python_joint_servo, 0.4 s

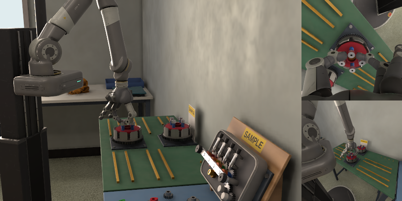R joints -53 34 -25 140 53 18 173, 354 163 116, 0 0 -100, -92 39 0, 23, tips 0 -25 158, 30 122 159, 0 22 160, -30 120 161. Torso joints 929. Base. Camera 1012 -1365 594, -31 93 -22, 95 32 -1
arm.servo_j([-0.918, 0.595, -0.428, 2.438, 0.931, 0.319, 3.027])
arm.gripper.move(0.023)
arm.move_thumb(0.000, -0.025, 0.158)
arm.move_index(0.030, 0.122, 0.159)
arm.move_middle(0.000, 0.022, 0.160)
arm.move_ring(-0.030, 0.120, 0.161)
torso.move(0.929)
base.move(0.000, 0.000, 0.000)

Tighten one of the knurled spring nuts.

arm.servo_j([-0.973, 0.582, -0.486, 2.443, 0.914, 0.355, 3.031])
arm.move_index(0.030, 0.124, 0.157)
arm.move_ring(-0.030, 0.125, 0.156)
